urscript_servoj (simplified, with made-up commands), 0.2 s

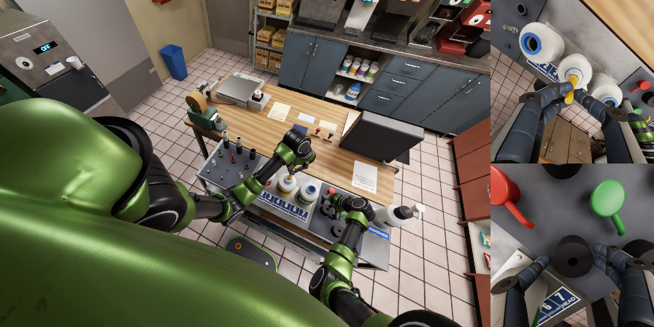R joints 12 4 83 37 -72 108, 518 -250 32, -1 -1 -100, -60 -80 1, 63, tips 0 -41 145, 12 39 147, -12 39 146. L joints -23 15 105 18 -89 152, 526 3 242, -5 7 -100, 56 -83 -9, 0, tips 0 9 145, 12 -8 146, -12 -5 146. Torso joints 832. Base. Camera 94 31 933, 44 24 -86, 48 -88 0
right: servoj([0.2085, 0.0720, 1.4416, 0.6533, -1.2566, 1.8784])
right: rq_move(128)
right: set_thumb([0.000, -0.041, 0.145])
right: set_index([0.012, 0.039, 0.147])
right: set_middle([-0.012, 0.039, 0.146])
left: servoj([-0.4006, 0.2629, 1.8308, 0.3171, -1.5610, 2.6456])
left: rq_move(255)
left: set_thumb([0.000, 0.009, 0.145])
left: set_index([0.012, -0.008, 0.146])
left: set_middle([-0.012, -0.005, 0.146])
set_torso([0.832])
set_base([0.000, 0.000, 0.0000])

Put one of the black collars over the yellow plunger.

right: rq_move(127)
right: set_index([0.012, 0.040, 0.146])
left: servoj([-0.4044, 0.2544, 1.8183, 0.3100, -1.5395, 2.6382])
left: set_thumb([0.000, 0.005, 0.143])
left: set_index([0.012, -0.004, 0.144])
left: set_middle([-0.012, -0.001, 0.144])
